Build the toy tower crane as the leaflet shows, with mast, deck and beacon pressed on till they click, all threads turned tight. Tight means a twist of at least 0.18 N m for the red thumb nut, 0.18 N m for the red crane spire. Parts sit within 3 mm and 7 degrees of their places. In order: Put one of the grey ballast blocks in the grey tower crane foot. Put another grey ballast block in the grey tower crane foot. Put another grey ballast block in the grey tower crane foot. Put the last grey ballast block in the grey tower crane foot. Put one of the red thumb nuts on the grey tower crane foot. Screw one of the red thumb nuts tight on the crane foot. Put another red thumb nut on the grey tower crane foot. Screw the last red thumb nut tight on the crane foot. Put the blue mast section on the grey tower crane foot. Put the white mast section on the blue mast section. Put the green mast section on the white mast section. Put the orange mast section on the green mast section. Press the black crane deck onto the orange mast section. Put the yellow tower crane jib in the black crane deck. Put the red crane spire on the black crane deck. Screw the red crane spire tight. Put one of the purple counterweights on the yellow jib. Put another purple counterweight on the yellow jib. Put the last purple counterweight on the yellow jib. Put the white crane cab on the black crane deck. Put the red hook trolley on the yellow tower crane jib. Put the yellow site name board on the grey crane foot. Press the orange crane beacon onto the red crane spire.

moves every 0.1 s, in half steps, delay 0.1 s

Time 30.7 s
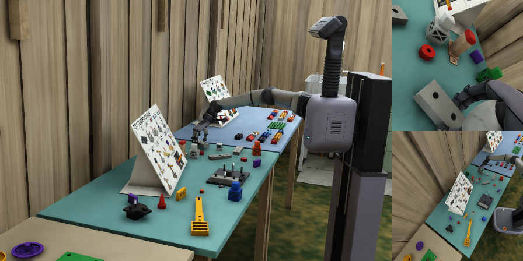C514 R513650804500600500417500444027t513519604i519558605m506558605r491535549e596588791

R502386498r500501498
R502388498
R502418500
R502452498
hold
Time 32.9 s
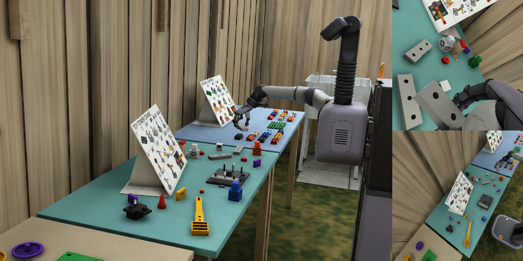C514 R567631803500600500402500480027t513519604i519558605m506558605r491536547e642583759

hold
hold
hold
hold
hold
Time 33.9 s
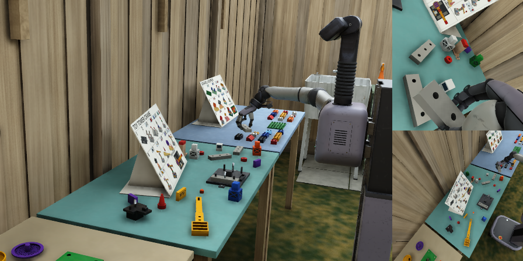C514 R567632798500600500403500475027t513519604i519558605m506558605r491536547e645583758

R468498348500454500500
R467498346500452500500
R466498344500452500500
R466498344498452501500
R468498344498454501500
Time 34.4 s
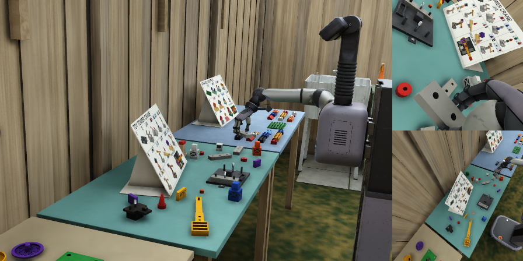C514 R561632771500600500414500449027t513519604i519558605m506558605r491536547e648583758

R468498344498454501500
R468498344498454501500
R466498344498452501500e445484498
R466500344500452500500e437482496
R466500344498452501500e427482492
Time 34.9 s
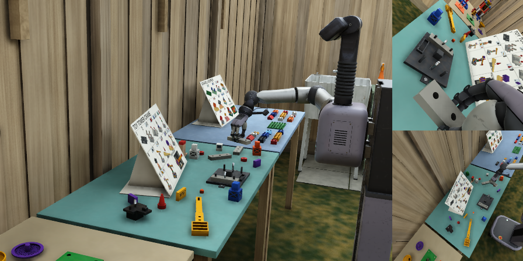C514 R554631741499600500435499424027t513519604i519558605m506558605r491536547e642581758

R468500344498452501500e418482488
R470508347498454501500
R471522358498458501500
R479550396500470500500
R488570441
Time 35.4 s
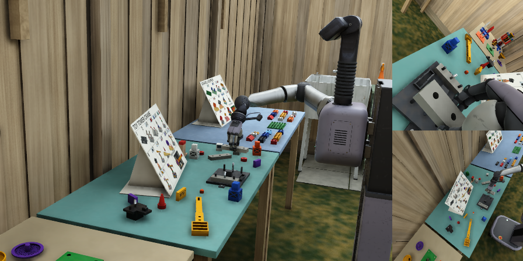C514 R547635709499600499463499407027t513519604i519558605m506558605r491536547e622577755

R497560477
R501536493
hold
hold
hold
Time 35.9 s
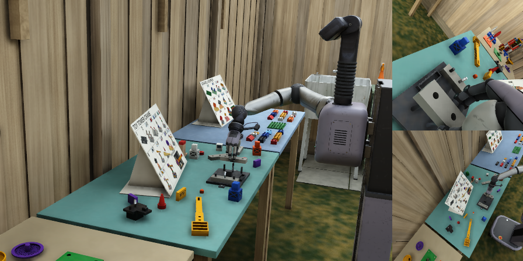C514 R546642707500600499465499406027t513519604i519558605m506558605r491536547e619579754

hold
R500506500499498503500
R499514498
R499526498
R499534498500498500500
R499544498
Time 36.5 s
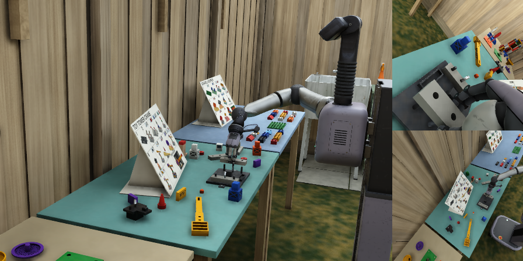C514 R546646707499600499466498406027t513519604i519558605m506558605r491536547e618580754

R499548498
R501546497
R501538497
R501524497501500502500
R502512499
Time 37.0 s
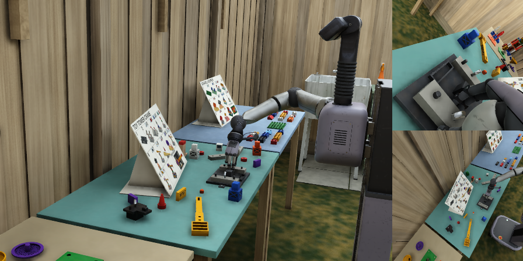C514 R546654706499600499467498406027t513519604i519558605m506558605r491536547e616583753

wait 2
Rt501518496i500491498m499490496
hold
Rt501514497i500493498m499492497
Rt500505499i499498499m500497499
R499500498500498500500t500499500i499501500m501501500
Rt500498500i499502500m501502500
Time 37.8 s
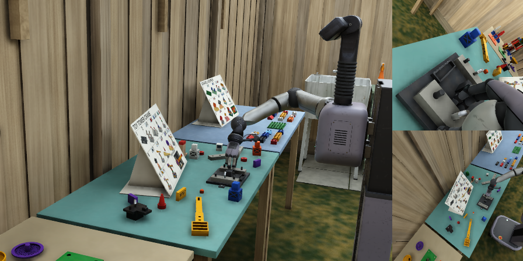C514 R546655707498600499467498406028t513518605i520559605m505558605r491536547e616583753

R499492498500500500500t500497500i500503500m500503500
R499456498t500496500i500504500m500504500
R501414502500502500500t500489500i500512500m500512500r500499504
R504376512500508500500t500491500m500511500r500498505e536462509
R508362529500516500500r500498506
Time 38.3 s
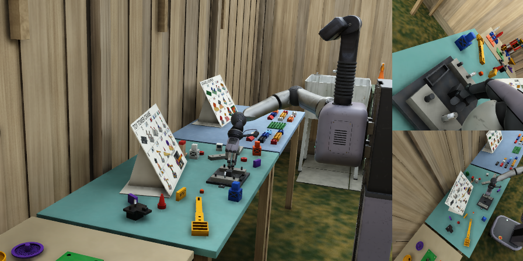C514 R546647707498600499467498406045t513510605i520567605m506567606r491535549e617581753

R513384570500538500500t499498500r500499505
R519418609500558500500
R524456640499574498500
R526480655499582498500r500500501
R527496661499586498500
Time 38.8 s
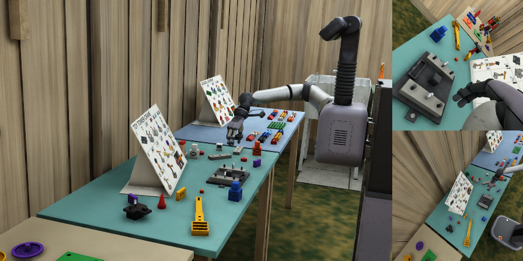C514 R549629725498600499438498421054t512506605i519572605m506572605r491534555e632577757

R528508663501588497500
R527518661501586497500
R527528661501586497500
R525540657500584500500
R525548657500582500500
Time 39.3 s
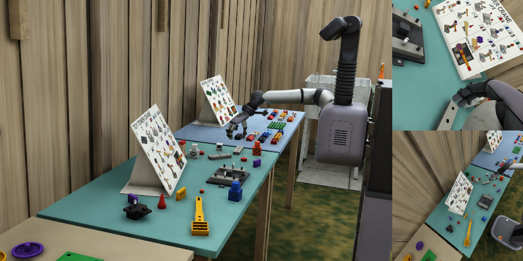C514 R554632757499600500405499469054t512506605i519572605m506572605r491534555e648582758

R525556653500580500500
R524562645502576499500
R520570615502562499500
R513574583502546499500
R508558547502526499500
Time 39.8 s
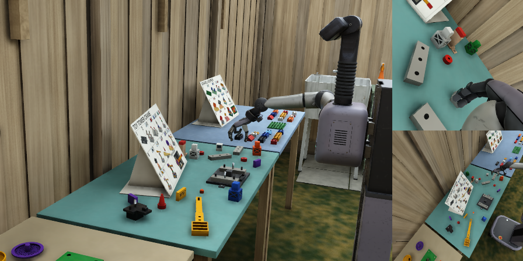C514 R559644785500600499402500520054t512506605i519572605m506572605r491534555e651585758

hold
hold
hold
hold
hold
R499518498t500504500i500494500m500495500e496506502
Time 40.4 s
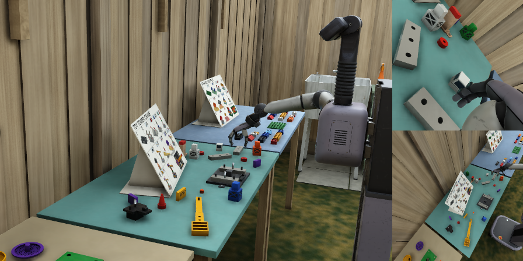C514 R560650790500600500404500528054t512506605i519572605m506572605r491534555e649585758

R499536498500502500500e490508503
R499544498t500504500m500495500
R499538498t500504500i500495500m500495500
R499524498t500504500i500495500m500495500
Rt500504500i500495500m500495500
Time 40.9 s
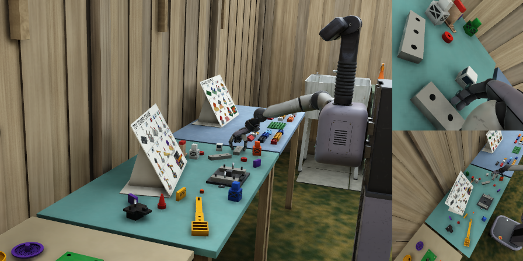C514 R560657790500600500404500529040t513512605i519564605m506564605r491534555e647586758

Rt500504500i500495500m500495500
R501500497t500504500i500496500m500495500
Rt500505500i500496500m500495500
Rt500505500i500496500m500495500
Rt500501500i500495500m500499500
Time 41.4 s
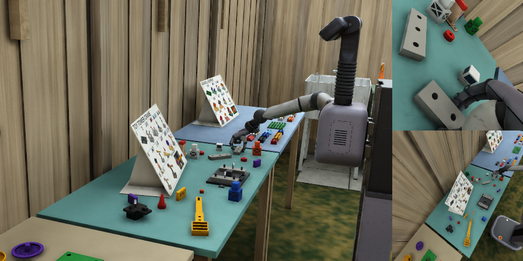C514 R560657790500600500404500529030t513516605i519558605m506558606r491534555e646586758

Rt501507499i500498500m500497499
Rt501515497i500495499m499494498r500500498
Rt502521494i499493497m499491496
Rr500500497
Rt501520495i499490497m500489496
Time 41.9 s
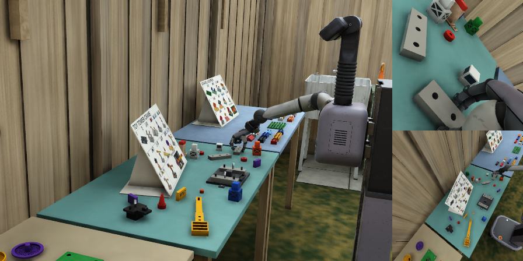C514 R560658790500600500404500529027t513518604i520558605m505558605r491534554e647586758

Rr500500498
Rr500500498
R499490498
R499458498r500500498
R499416498
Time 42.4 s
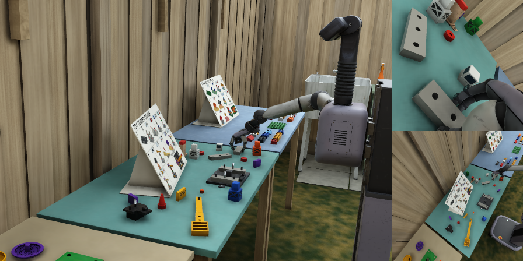C514 R560656790500600500404500529027t513518605i520557605m506557605r491534550e647586758

R500378496500498500500r500501498
R499358489500496500500
R495364462500486500500
R486380428500474500500r500501499
R479414392502460499500
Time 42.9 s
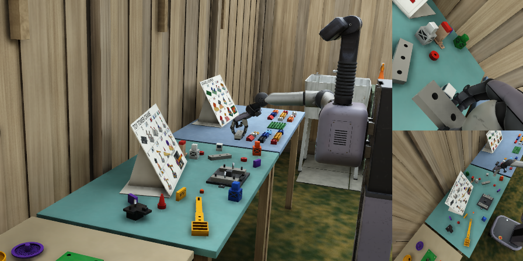C514 R559632785499600500403500523027t512518605i520557605m506557605r491535548e652585758

R474448368502450499500
R471474353500442500500
R468490348500440500500t502521495r500501499
R468496344500440500500
R468500344500440500500
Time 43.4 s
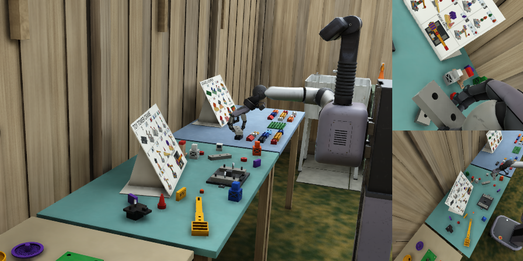C514 R553625758500600501401500486027t513518605i520557605m506557605r491536547e649582758

R468500344500440500500e446476500
R468498344498440501500e438472497
R468498344497440499500e426474495
R468498344497440499500
R468500344500440500500
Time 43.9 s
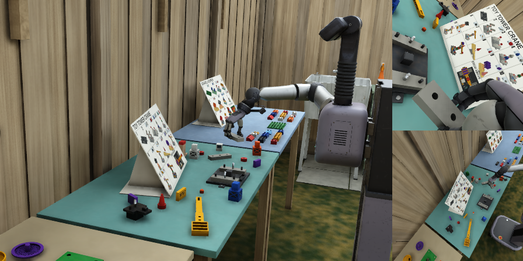C514 R546625727500600500415500447027t513518605i520557605m506557605r491536547e637576757

R468500344500440500500
R468500344498440501500
R470500343498440501500
R468502344498440501500e384492451
R470510347498442501500e384502444
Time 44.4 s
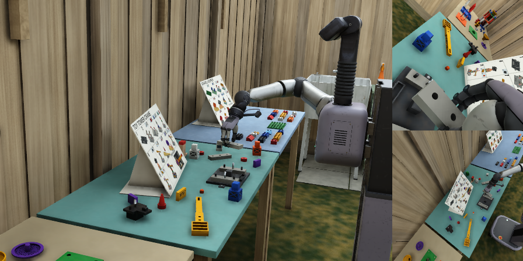C514 R540626700500600500440500420027t513518605i520557605m506557605r491536547e620571753

R474538368500450500500e394520446
R481568395500460500500
R489588434498474501500
R495592464
R499568485
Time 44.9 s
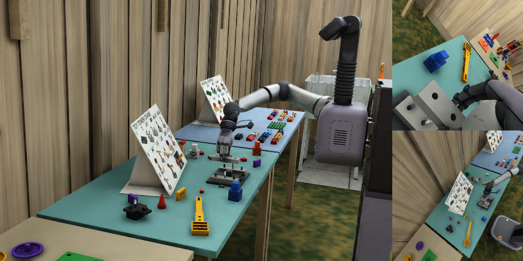C514 R535636678500600500466500406027t513518605i520557605m506557605r491536547e600574743

R500538496
hold
hold
hold
hold
R502506499503502501500
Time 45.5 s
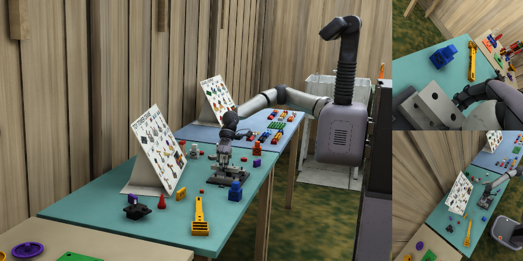C514 R535643677500600499467499405027t513518605i520557605m506557605r491536547e598578742

R503514496504504500500
R503526496504504500500
R501534497
R502538499502502499500
R500534500
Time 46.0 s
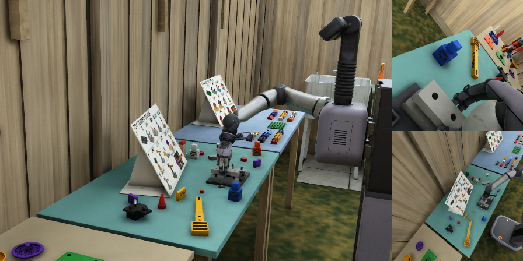C514 R535648677500600501466501406027t513518605i520557605m506557605r491536547e597579741

R501524497
R501512497
hold
hold
hold
hold
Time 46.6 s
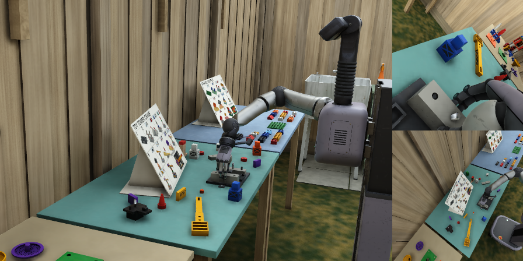C514 R535651677500600501465501406030t513516605i520558605m506558606r491536547e596581741

Rt501511498i499495499m500495499
Rt500501500i500499500m500499500
Rt500499500i500502500m500501500
R501494497t500498500i500503500m500503500
R501460497t500497500i500504500m500504500
R500418500t500493500i500508500m500509500r500499502e514466506
R501380506500506500500t500491499i500511500m500512499r500498505e526452512
R501368520500518500500i500509500m500510500r500498506
R502386548500540500500t500496500i500506500r500499505
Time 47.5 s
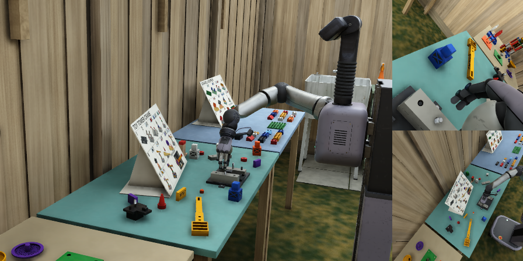C514 R535636678500600501462501407050t513507604i520569605m506570605r491534551e600574742

R502416575500562500500t500499500r500500504
R501450596500576500500
R500472603500584500500e578462530
R499486606500586500500
R499494606498588501500
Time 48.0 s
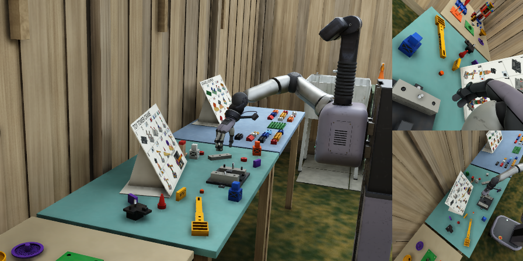C514 R535625694501600501427501431053t512506604i520572605m506572606r491534555e611565747

R500498607498588501500
R500502607499590503500e549478509
R500506607500590500500e539486507
R500512607500590500500e528492506
R500520607500588500500e518498504
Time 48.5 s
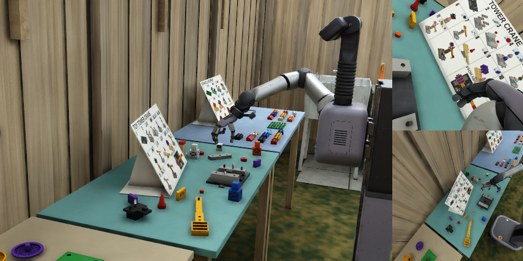C514 R536626718501600500400501491053t512506604i520572605m506572606r491534555e624560750

R499526608501588502500e506502504
R499534608501590502500e496506502
R499540608501590502500e484510499
R499546608501590502500e476512496
R500550607501588502500e466516495
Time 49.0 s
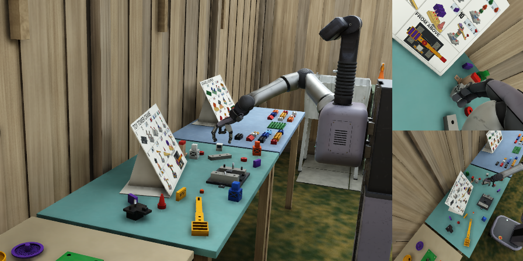C514 R535632737501600499410501544053t512506604i520572605m506572606r491534555e624561751

R500554607501588502500e458518492
R500558603503586501500e450522489
R500568585503572501500e448530490
R500572563503552501500
R500556536501530502500
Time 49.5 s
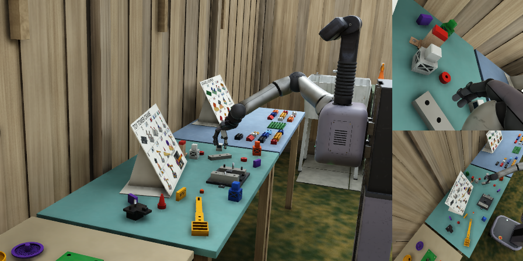C514 R535644758500600500448500585053t512506604i520572605m506572606r491534555e616565749

R502532517500516500500
hold
hold
hold
hold
R499518498t500506500i500495500m500495500
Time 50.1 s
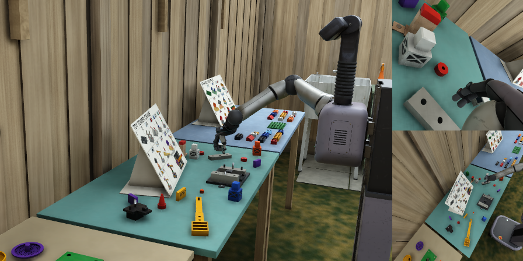C514 R536650761500600500457500590053t512506604i520572605m506572606r491534555e612568748

R499536498
R499544498i500495500m500495500
R501538497t500504500i500495500m500495500
R501524497t500504500i500495500m500494500
Rt500504500i500495500m500494500
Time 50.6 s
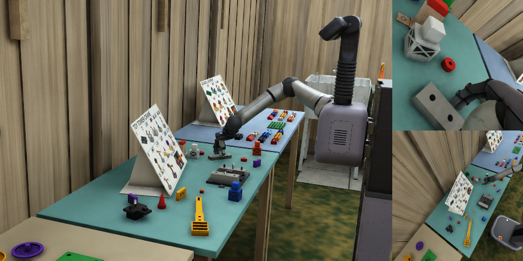C514 R535656761500600500457500590040t513513604i520565605m506565606r491534555e609571748

Rt500504500i500495500m500494500
Rt500504500i500495500m500494500
Rt500504500i500495500m500494500
Rt500499500i500495500m500499499
Rt500504500i500499500m499497499
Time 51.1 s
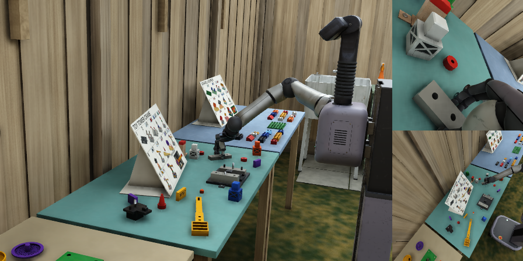C514 R535657761500600500457500590030t513516605i520558606m506558606r491534555e609571748

Rt501512498i499497499m499495498r500500499
Rt502519495i499494498m499492497r500500498
Rt502520495i499492498m500491497
Rt501519495i499490497m500489496r500500498
Rr500500498
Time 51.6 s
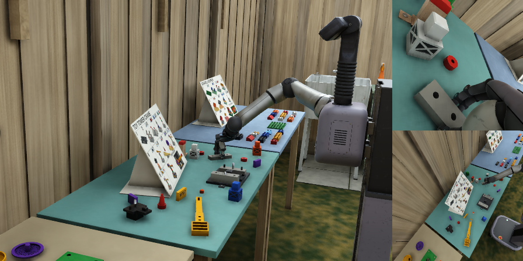C514 R535657761500600500457500590027t513518604i520558605m505558605r491534553e609571748

Rr500500498
Ri499491498r500500498
R501490497500498500500
R502458490500490500500r500500498
R504424480501478502500
R508406462501456502500e563462518
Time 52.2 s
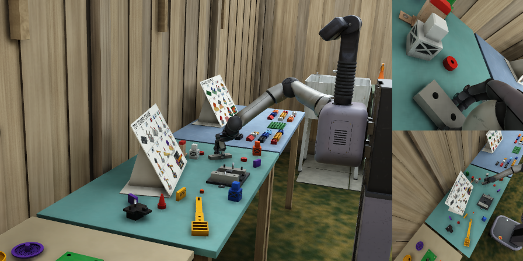C514 R535656761500600500456500590027t513518604i520558605m505557605r491534550e609571748

R513408446502438499500m499490497r500501498e576468522
R515428436502424499500
R514450430500416500500
R514468430500414500500
R515480428500412500500
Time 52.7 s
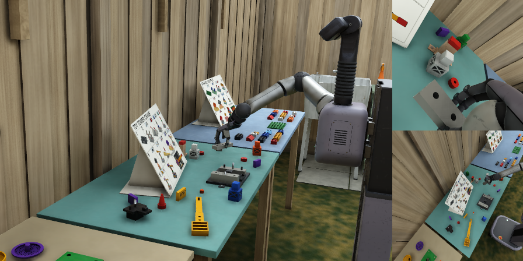C514 R538640750500600500420500560027t513518604i520558605m505557606r491535548e625565752

R515486428500412500500
R515490428500412500500
R513494428500412500500e521510507
R514496430500414500500e515516508
R514498430501414502500
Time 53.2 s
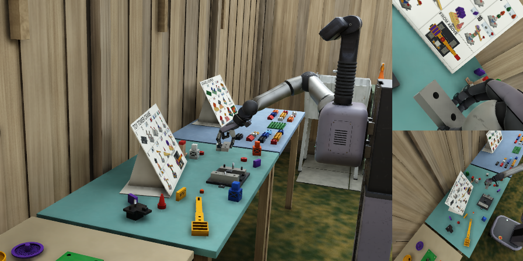C514 R540638736501600500400501505027t513518604i520558605m505557606r491535548e630566754

R514498430501412502500
R513498428501412502500t500519495r500501499
R513496428500412500500
R513496428500412500500
R513496428498412501500
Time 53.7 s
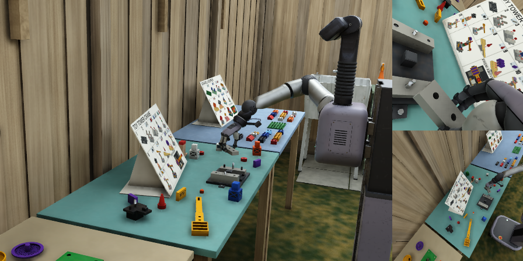C514 R543638724500600501411501454027t512518604i520558605m505557606r491536547e630569755

R515496428498410501500
R513498428498412501500
R511516438500424500500
R511534450500440500500e453530490
R508536467500462500500e468526494
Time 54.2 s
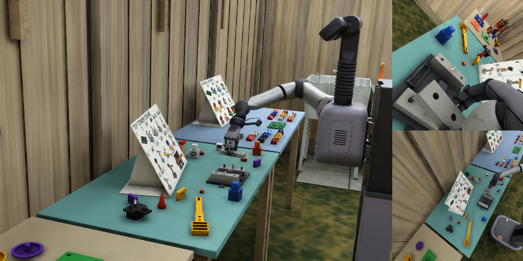C514 R545639709500600500456501410027t512518604i520558605m505558606r491536547e619574753

Re483520497
hold
hold
hold
R501506497499502503500
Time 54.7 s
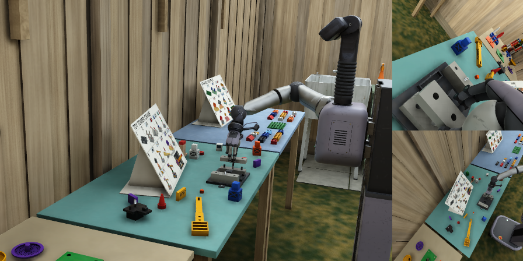C514 R546643706500600500467500405027t512518604i520558605m505558606r491536547e617577753

R501514497500502504500
R502526499500502504500
R502534499
R502538499
R499536498
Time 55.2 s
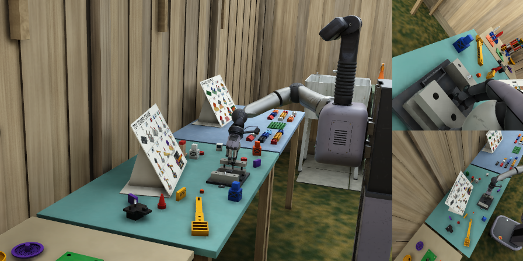C514 R546648706498600500466499406027t512518604i520558605m505558606r491536547e617578753

R501524497
hold
hold
hold
Rt500514496i499493498m500492497
Rt500505499i500498499m500497499
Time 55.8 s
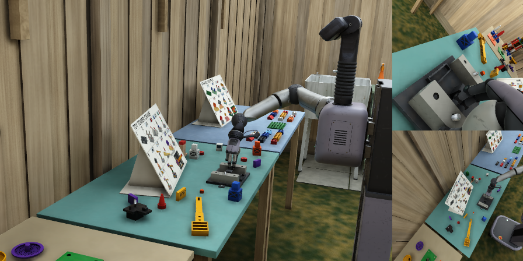C514 R546651706498600500466499406027t512518604i520558605m505558606r491536547e616579753

Rt500499500i500501500m500501500
R499494498t500498500i500503500m500502500
R499462498t500497500i500504500m500503500
R501426502t500496500i500504500m500504500
R506396517500506500500t501491500i500510500m500512500r500499504
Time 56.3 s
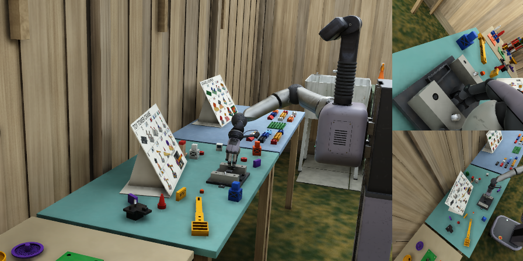C514 R546648706498600500467499406033t512515604i520561605m505560606r491536547e617578753

R514390538500512500500t501494500m500510499
R527414571499522498500m500507499r500499504
R537448600499532498500r500499504
R543482622499538498500r500499504
R548504630499542498500r500499504
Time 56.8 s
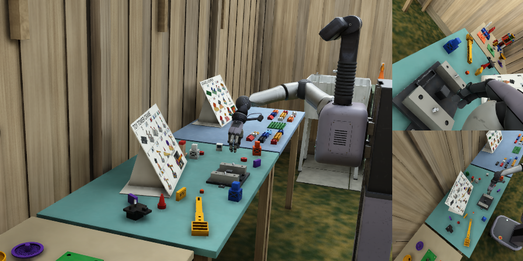C514 R550632718498600500455499411050t512508604i520570605m505571605r491535552e632575756

R547524633501542497500
R547540629501540497500
R543554622501538497500
R541566612501534497500
R531574588502528499500
